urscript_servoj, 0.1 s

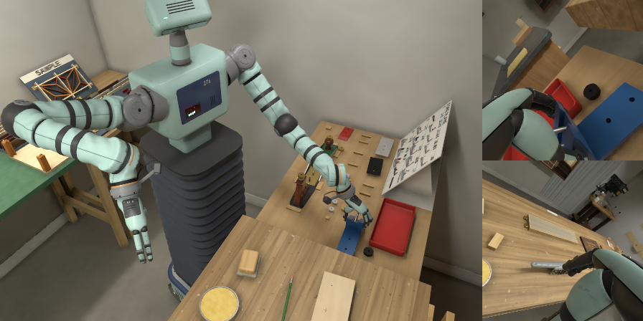R joints 30 114 -28 118 -121 73 -136, 399 -466 419, 0 0 -100, 87 -50 0, 81, tips 13 -10 103, 18 89 104, 3 90 105. L joints 40 11 -17 52 18 -67 58, 610 197 73, -1 0 -100, -97 -26 1, 52, tips 13 -8 105, 20 -72 106, 5 -72 106. Torso joints 432. Base. Camera 946 -677 1081, -55 54 -63, 72 69 -5
servoj([0.5236, 1.9936, -0.4864, 2.0593, -2.1135, 1.2689, -2.3781]) # right
rq_move(0) # right
set_thumb([0.013, -0.010, 0.103]) # right
set_index([0.018, 0.089, 0.104]) # right
set_middle([0.003, 0.090, 0.105]) # right
servoj([0.7041, 0.1854, -0.3034, 0.9053, 0.3159, -1.1664, 1.0170]) # left
rq_move(90) # left
set_thumb([0.013, -0.008, 0.105]) # left
set_index([0.020, -0.072, 0.106]) # left
set_middle([0.005, -0.072, 0.106]) # left
set_torso([0.432])
set_base([0.000, 0.000, 0.0000])

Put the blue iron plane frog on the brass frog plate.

servoj([0.5235, 2.0056, -0.4920, 2.0656, -2.1052, 1.2558, -2.3697]) # right
servoj([0.6078, 0.2151, -0.2537, 1.1447, 0.3729, -1.3346, 1.0146]) # left
rq_move(136) # left
set_thumb([0.015, -0.035, 0.100]) # left
set_index([0.019, -0.058, 0.104]) # left
set_middle([0.005, -0.057, 0.103]) # left
